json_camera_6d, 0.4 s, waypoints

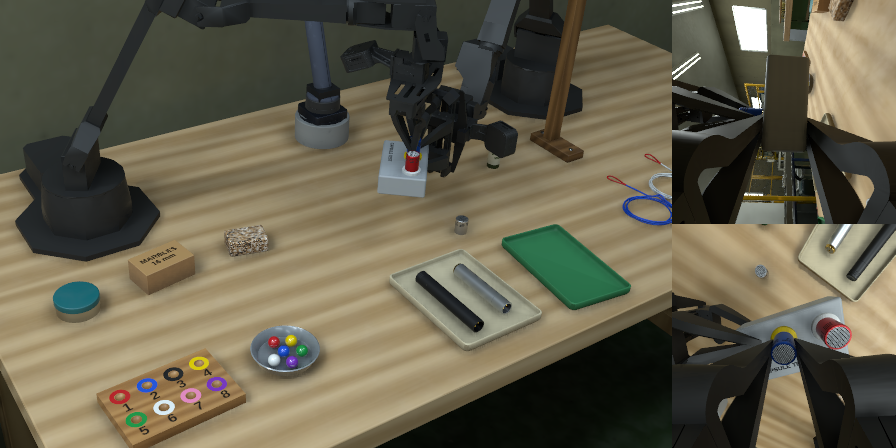R 114 -122 1374, -3 82 57, -36 52 -77, 19. L 128 -105 1424, -50 48 -72, -3 82 57, 32. Camera 1597, 4 -83 -55
{"right": {"position": [0.114, -0.122, 1.374], "rotation": [0.931, 0.234, -0.281, -0.364, 0.520, -0.773], "gripper": 0.019}, "left": {"position": [0.128, -0.105, 1.424], "rotation": [-0.864, -0.312, 0.396, -0.034, 0.819, 0.572], "gripper": 0.032}}

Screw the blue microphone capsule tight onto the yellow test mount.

{"right": {"position": [0.115, -0.123, 1.375], "rotation": [0.415, 0.528, -0.741, -0.909, 0.214, -0.357], "gripper": 0.014}, "left": {"position": [0.127, -0.105, 1.424], "rotation": [-0.863, -0.313, 0.396, -0.034, 0.819, 0.572], "gripper": 0.027}}
